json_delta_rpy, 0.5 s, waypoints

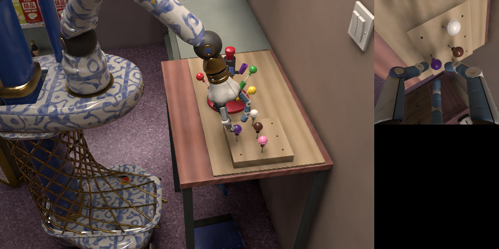R 516 -225 121, 30 -14 -94, 62 -72 31, 37, tips 0 -27 146, 23 14 146, -23 13 146. Base. Camera 390 -1074 916, -1 73 -69, 100 -2 -4

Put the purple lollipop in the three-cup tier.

{"arm": {"position": {"x": 4.7, "y": 0.0, "z": -13.5}, "rotation": {"roll": -0.1, "pitch": -0.1, "yaw": 0.0}, "thumb": {"thumb_x": 0.0, "thumb_y": -0.1, "thumb_z": 0.0}, "index": {"index_x": 0.4, "index_y": -0.5, "index_z": -0.2}, "middle": {"middle_x": 0.5, "middle_y": 0.4, "middle_z": 0.1}}, "base": {"forward": 0.1, "left": 0.0, "turn_left": 0.0}}
